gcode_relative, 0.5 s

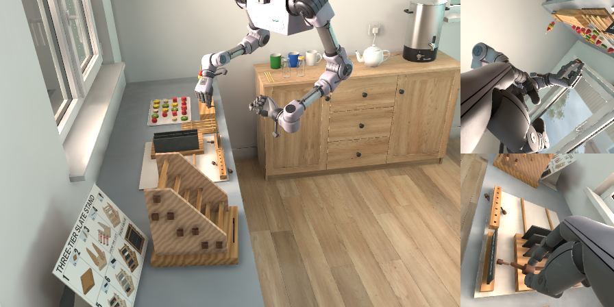R 258 -269 189, 1 4 -100, 85 52 3, 4, tips 15 30 124, 21 54 126, 5 45 63, -12 43 56, -28 40 51. L 211 17 270, 73 -62 30, 64 76 2, 11, tips 15 -28 108, 22 -65 110, 5 -43 74, -11 -40 66, -27 -38 59. Base. Camera 1304 1506 1083, -47 -73 -50, -82 57 -6

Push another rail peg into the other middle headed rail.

T1 G91 G1 X-0.5 Y0.1 Z-0.2 A0.0 B0.1 C0.5 S0.0
M100 (base) 11.9 -4.3 2.3
